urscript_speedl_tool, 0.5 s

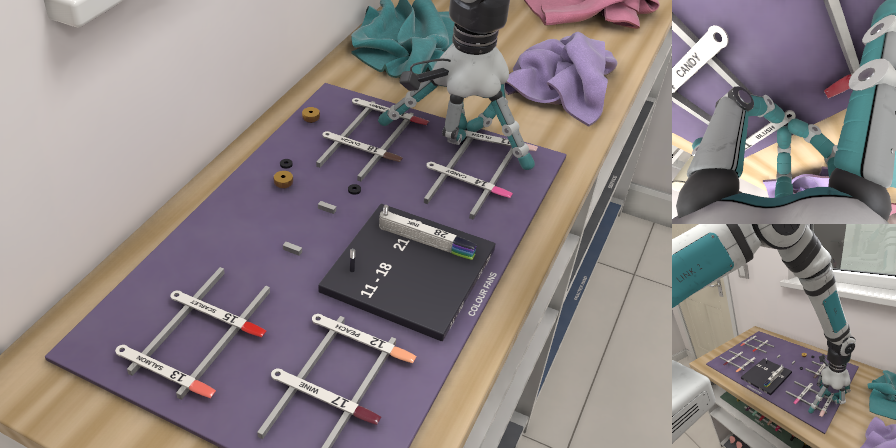R 191 698 978, 1 100 0, 48 0 88, 12, tips 0 -13 133, 111 -36 131, 7 11 133, -9 13 131, -109 -36 132. Base. Camera 713, 0 67 74, 100 -1 0

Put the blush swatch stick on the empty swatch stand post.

speedl(in_tool([-0.001, -0.046, -0.102, 0.05, 0.01, 0.00]), a=5)
rq_move(242)
set_thumb([0.000, 0.000, 0.000])
set_index([-0.013, 0.004, 0.007])
set_middle([0.000, 0.000, 0.000])
set_ring([0.000, 0.000, 0.000])
set_little([0.013, 0.004, 0.009])
set_base([0.000, 0.000, 0.000])
